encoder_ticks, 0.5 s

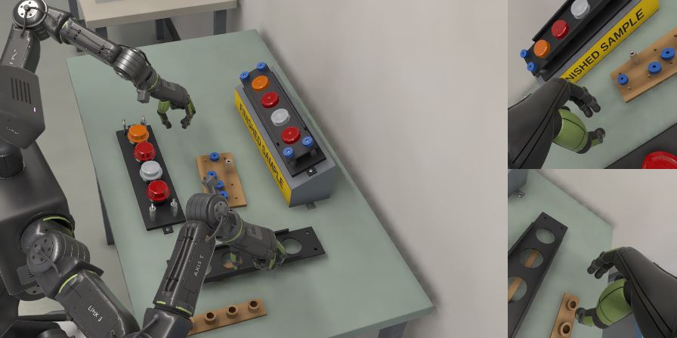R joints 123 83 -93 121 78 -94 54, 401 -393 136, -1 0 -100, 94 -34 -1, 57, tips 15 10 124, 24 83 125, 6 83 125, -10 40 66, -21 39 60. L joints 130 46 -116 116 84 -58 57, 475 137 96, 1 -1 -100, -96 28 -1, 25, tips 15 -27 124, 24 -67 125, 7 -67 125, -10 -41 64, -21 -39 59. Torso joints 301. Base. Camera -95 -1113 1261, 40 60 -70, 86 -51 5
3450,2995,993,3422,2937,978,2658,57,15,10,124,24,83,125,6,83,125,-10,40,66,-21,39,60,3523,2567,727,3372,3009,1387,2702,25,15,-27,124,24,-67,125,7,-67,125,-10,-41,64,-21,-39,59,301,0,0,2048

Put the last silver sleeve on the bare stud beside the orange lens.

3449,2996,993,3423,2936,980,2659,58,15,11,124,24,83,125,6,83,125,-10,40,66,-21,39,60,3444,2333,760,3166,3035,1419,2720,25,15,-27,124,24,-67,125,7,-67,125,-10,-40,66,-21,-39,60,302,0,0,2048
